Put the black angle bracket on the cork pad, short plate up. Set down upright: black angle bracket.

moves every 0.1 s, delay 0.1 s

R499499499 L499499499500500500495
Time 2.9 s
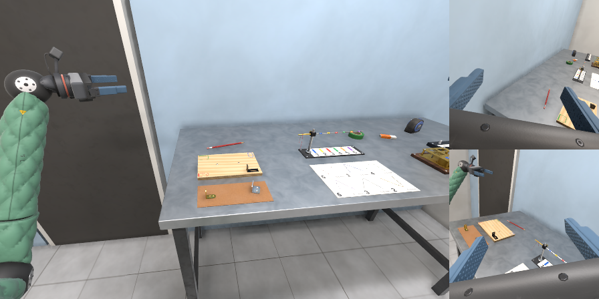C530 R619524350420507559552461576110e677624251 L416530412579507561560513421110e360631309

L506501496498497500500
L516504492496494501487
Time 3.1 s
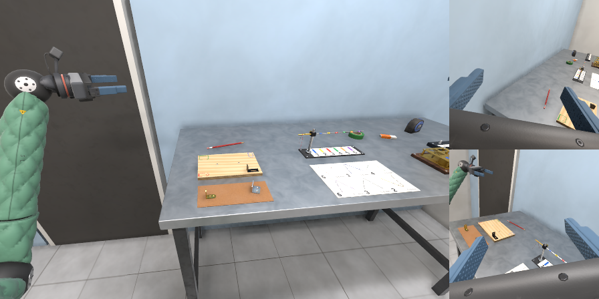C530 R619524350420507559552461576110e677624250 L417531412578508562561512422106e360631309

L527507487493490502500
L535509484491486502491e500499501
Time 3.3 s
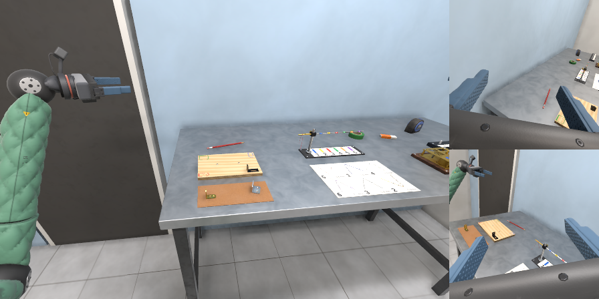C530 R619524350420507559552461576110e677624250 L422532410574512567566509426097e358631308

L539511482490484502500e505498506
L540511481490485502492e509496512
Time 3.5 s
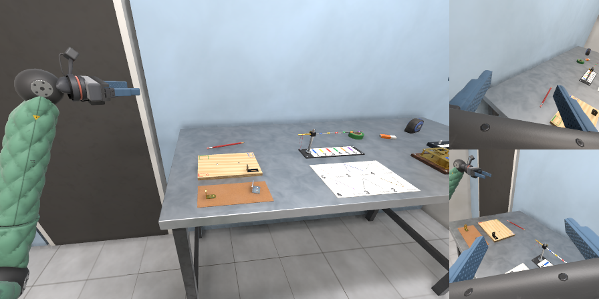C530 R619524350420507559552461576110e677624251 L431535406565518574574505433088e359631308

L540512481489485502500e512492517
L539512481489485502492e516490522
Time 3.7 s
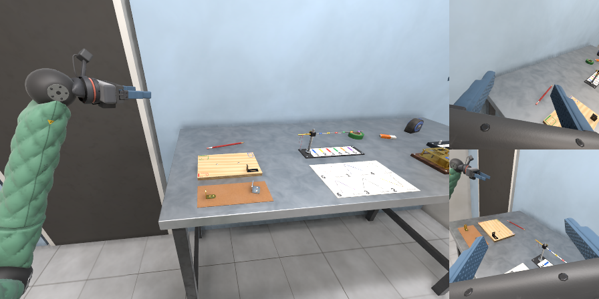C530 R619524350420507559552461576110e677624251 L439537403556525579581502441080e360630311

L539512481490484502500e522487527
L539512481490484503492
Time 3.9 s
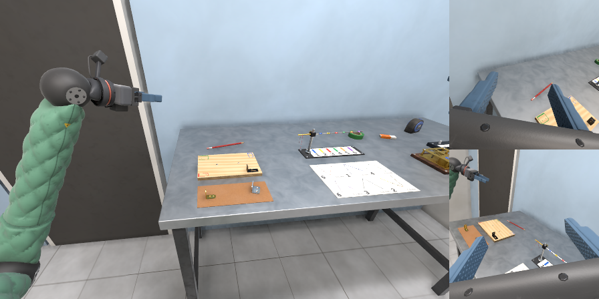C530 R619524350420507559552461576110e677624251 L448540399547532583587499451072e364628315

L539512481489485503500
L540513481489485502492e530478535
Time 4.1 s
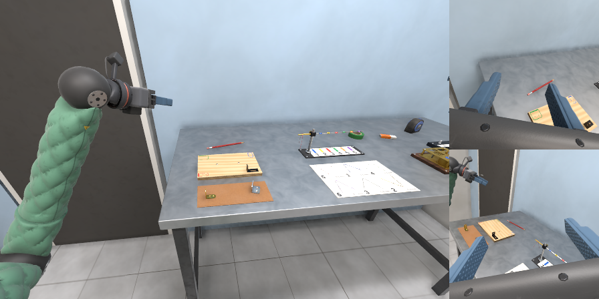C530 R619524350420507559552461576110e677624251 L456543395536539585592497462064e369624322

L539513481489485502500e516464533
L539513480489485502492e505446532
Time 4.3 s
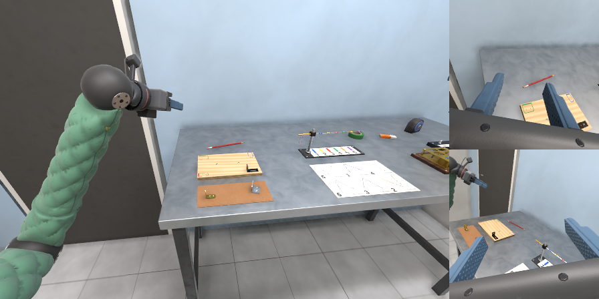C530 R619524350420507559552461576110e677624250 L465545391526546585596496473056e372618328

L538514480489485502500e502437531
L537515480489485502492e511436532
